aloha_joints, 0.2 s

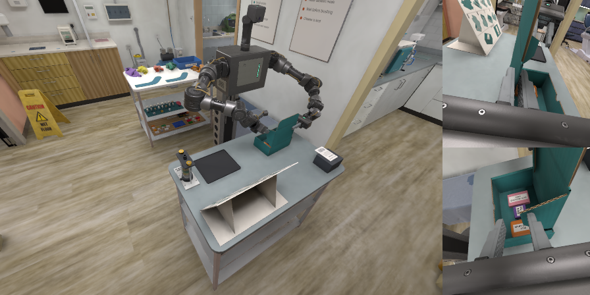R joints 85 51 -97 108 -36 22 62, 501 -145 995, -1 79 -62, 100 2 0, 34. L joints 64 37 -85 88 -13 34 58, 563 41 988, 2 -99 -14, -100 -2 -1, 7. Torso joints 760. Base. Camera 1120 -905 1659, -61 43 -66, 54 84 4
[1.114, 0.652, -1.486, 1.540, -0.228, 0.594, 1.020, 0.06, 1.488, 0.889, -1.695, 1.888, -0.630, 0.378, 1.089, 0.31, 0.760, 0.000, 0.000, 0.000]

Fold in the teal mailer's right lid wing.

[1.099, 0.675, -1.503, 1.598, -0.187, 0.547, 0.902, 0.00, 1.467, 0.900, -1.695, 1.927, -0.617, 0.346, 1.091, 0.31, 0.760, 0.000, 0.000, 0.000]
